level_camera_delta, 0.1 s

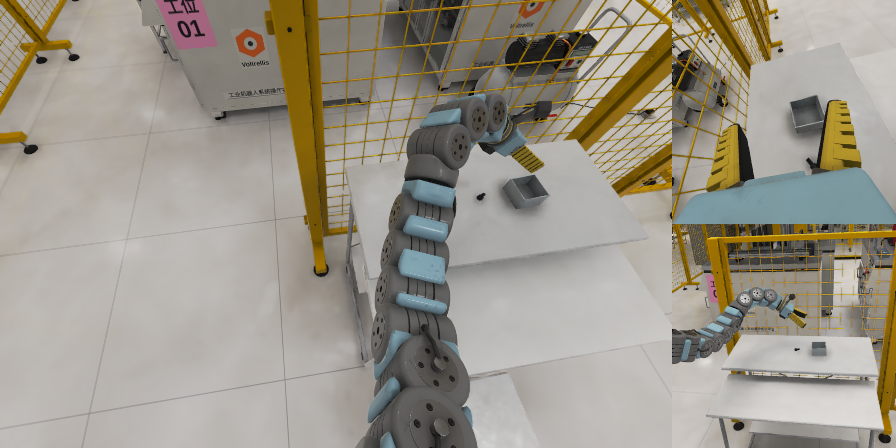R 450 520 493, 79 58 17, 21 0 -98, 92. Camera 1429, 0 88 48, 100 0 0

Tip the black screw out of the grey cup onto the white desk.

R500482509499500500501
